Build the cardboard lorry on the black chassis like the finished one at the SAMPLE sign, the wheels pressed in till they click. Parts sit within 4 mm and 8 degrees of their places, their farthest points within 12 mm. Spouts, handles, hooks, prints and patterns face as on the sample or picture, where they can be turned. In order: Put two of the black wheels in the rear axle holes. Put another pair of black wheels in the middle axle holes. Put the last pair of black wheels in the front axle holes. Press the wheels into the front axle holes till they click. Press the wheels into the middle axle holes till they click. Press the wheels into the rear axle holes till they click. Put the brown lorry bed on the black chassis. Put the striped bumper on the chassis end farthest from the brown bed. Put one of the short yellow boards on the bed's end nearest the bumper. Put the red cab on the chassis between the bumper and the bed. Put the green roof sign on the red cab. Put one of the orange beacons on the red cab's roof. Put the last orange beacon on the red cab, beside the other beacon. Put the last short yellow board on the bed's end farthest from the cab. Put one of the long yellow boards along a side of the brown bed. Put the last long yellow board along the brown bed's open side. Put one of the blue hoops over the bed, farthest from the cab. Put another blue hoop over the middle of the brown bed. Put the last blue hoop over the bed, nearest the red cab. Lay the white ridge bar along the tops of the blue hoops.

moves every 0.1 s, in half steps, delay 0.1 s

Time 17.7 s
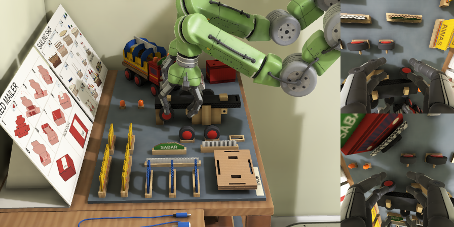C527 R508682664484598491599516499042t518470646i518528645m482528646r482472645e591644682 L507682619484598509401484501051t518534647i518467647m482467646r482533646e588650599

R586516554499500496500e568536523 L586514445501500496500
R572524545e561526519 L571524453
R551538533 L551538465
R529546520 L531546480
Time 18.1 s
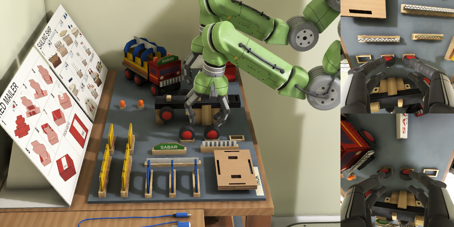C527 R525685675485598490599515499052t518466647i518534647m482534647r482466647e606651687 L525685607485598510401485500052t518534647i518466647m482466646r482534646e603657594

R513544510 L514542490
R505536504 L505536497
R504528501 L502530501
R504518499 L502518501
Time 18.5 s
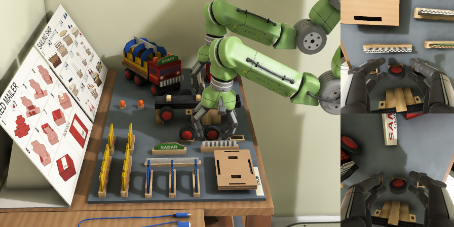C527 R529695678486598490599514499052t518466647i518534647m482534647r482466647e612654688 L529695605486599510401486501052t518534647i518466647m482466646r482534646e610659592

R503508499
L504502499502500501500
hold
hold
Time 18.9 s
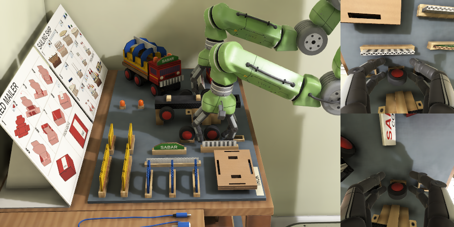C527 R529697678486598490599514499052t518466647i518534647m482534647r482466647e613655688 L529697605486598511401486500052t518534647i518466647m482466646r482534646e611659592

hold
R502498501t500506500i500495500m500495500r500505500 Lt500495500i500505500m500505500r500495500
hold
Rt500506500i500495500m500495500r500505500 Lt500495500i500505500
Ri500495500m500495500r500505500 Lt500495500i500505500m500505500r500495500
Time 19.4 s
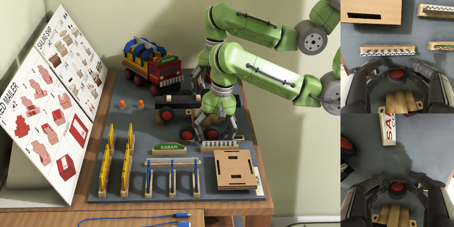C527 R529697678486598490599514499045t518470647i518531647m482531647r482469647e613655688 L529697605486598511401486500046t518531647i518469647m482469646r482531646e611659592

Rt500505498i500493498m500493498r500508498 Lt500497499i500505499m500505499r500495499
Rt500510497i500486496m500485496r500516496 Lt500490497i500515496m500516496r500484496
Rt500500499i500499500m500496500r500503499 Lt500484494i500524491m500526491r500473491
Rt500497501r500503500 Li500520493m500525492r500475492
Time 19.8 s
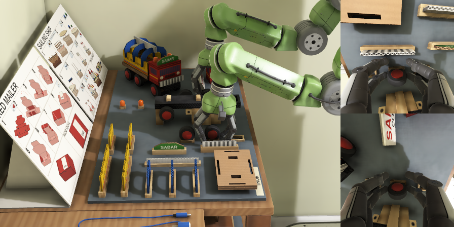C527 R529697678486598490599514499030t518477645i518523645m482529646r482471647e613655688 L529697605486598511401486500032t518524645i518477645m482471646r482529646e611659592

Rm500496500r500504500 Lt500508503i500489504m500502501r500498501
Rm500494500 Lt500513505r500498501
Rm500494499r500506499 Lm500503500r500497500
Rm500493499 Lr500495499
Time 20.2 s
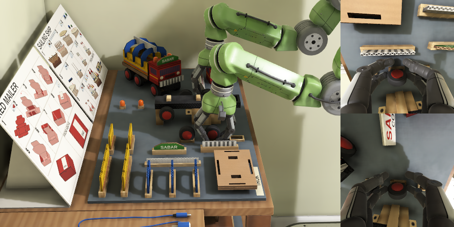C527 R529697678486598490599514499035t518474646i518525646m482529647r482471647e613655688 L529697605486598511401486500026t518522645i518481645m482471647r482530647e611659592

Rr500507498 Lm500505499r500494499
R503492499m500492498 L502490501r500494499
R503478499r500508498 L502478501m500506499r500493499
R496466492499500502500m500491498 L494466506499500504500
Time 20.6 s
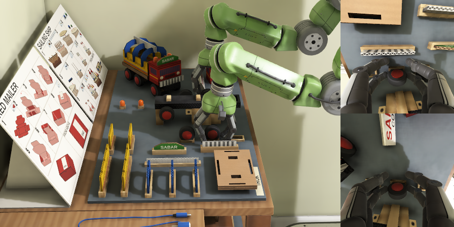C527 R529696677486598490599514499035t518474646i518525646m482529647r482471647e613655688 L529696605486598511401486500036t518526646i518474647m482471647r482529647e611659592

R484458483500500508500r500509498 L484456518500500508500m500507499r500492498
R467464465500500515500m500490497r500510498 L466462535500500515500
R450480447500500521500 L449480555500500521500m500508499r500491498
R443494440501500523500r500511498 L443494562499502523500m500509498r500491498
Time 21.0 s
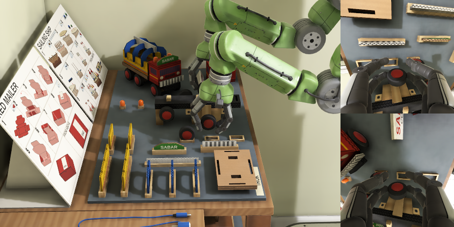C527 R525689673480597490598520499035t518474646i518525646m482529647r482471647e610653687 L525689609480597510402480500036t518526646i518474647m482471647r482528647e607658593

R450500447499500523500m500489497 L449502557501502523500
R466508460498500518500r500512498 L464508541501500517500m500510498r500490498
R486518479 L483518522501500511500m500510498
R496518492501500504500m500488497r500513497 L496518507m500511498r500489498
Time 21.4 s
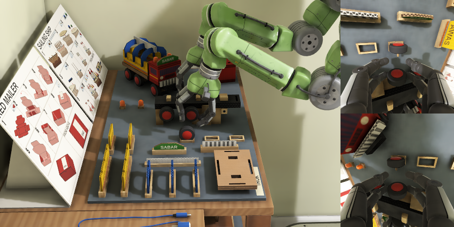C527 R514689662465593490594535499035t518474646i518525646m482528647r482471647e608654684 L513689621466593510406466501036t518526646i518474647m482471647r482528647e605657597

Rr500514497
L502500501m500512497r500489497
Rm500487497 Lr500488497
Rr500515496 Lm500513497
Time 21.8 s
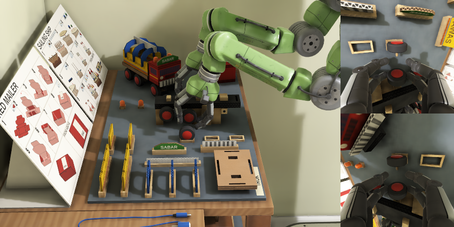C527 R513691661464593490593536499035t518474646i518525646m482528647r482471647e608654684 L513691621465593511407464501036t518526646i518474647m482471647r482528647e606658597

Rm500486497
Rr500516496 Lm500514497r500487497
R503500499m500485497 L502498501502500501500m500514496
R502500494497500501500r500516496 L501500503m500515496r500486496
R502500492r500517495 L501500504502500501500
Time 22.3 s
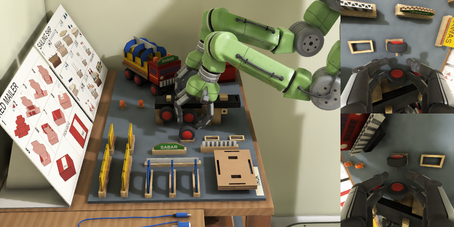C527 R513691661464593490593536499035t518474646i518525646m482529647r482472647e608654684 L513691621465593511407464501036t518526646i518474647m482471647r482528647e606658597

R502500492m500484496 L500498506m500515496
R502498494m500483496 L502498507m500516496r500485496
R502498494r500517495 L502498507
R502498494m500482495r500518495
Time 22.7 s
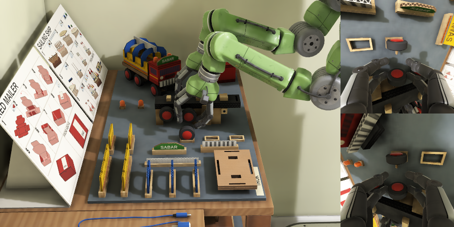C527 R513691660464593489593536499035t518474646i518525646m482529647r482472647e608654684 L513692623464593512407464501036t518526646i518474647m482472647r482528647e606658597

L501498503m500517495r500484496
Rm500481495
Rr500519495 Lr500483495
Lm500518495
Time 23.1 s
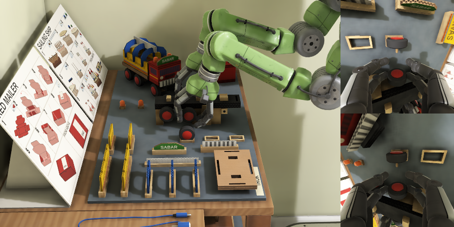C527 R513691659464593489593536499035t518474646i518525646m482528647r482472647e608654684 L513692623464593512407464501036t518526646i518474647m482472647r482528647e606658597

R503500499m500480494
R501498496r500520494 L501500503r500482495
R500498492503498499500 L502500507m500519495
R501498490m500479494 L501498509m500519494
R502498492500500500500r500521494 L503498505m500520494
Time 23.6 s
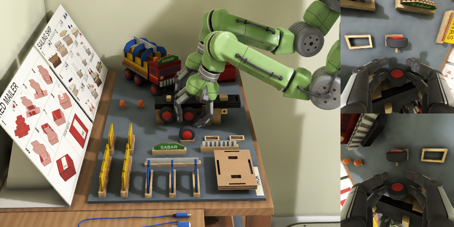C527 R513691658465593490593536500035t518474646i518525646m482528647r482472647e607654683 L513692624464593512407464501036t518526646i518474647m482472647r482528647e606657598

R501498496 Lr500481495
Rm500478493
Rr500522493 Lm500520494r500480494
Lm500521494
Rt500494500i500507500m500484494r500516494 Lt500506500i500494500m500515495r500486495
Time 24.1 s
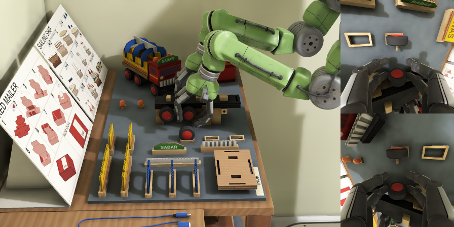C527 R513691657464593489593536499035t518474646i518525646m482528647r482472647e607654683 L513692625464593512407464501036t518526646i518474647m482472647r482528647e606657598

Rt500489500i500511500m500489496r500510496 Lt500511500i500489500m500509496r500492496
Ri500510500m500491496r500509496 Lm500507496r500494497
Rm500492497r500507497 Lm500506497r500495498
Rm500494498r500506498 Lm500504498r500496498
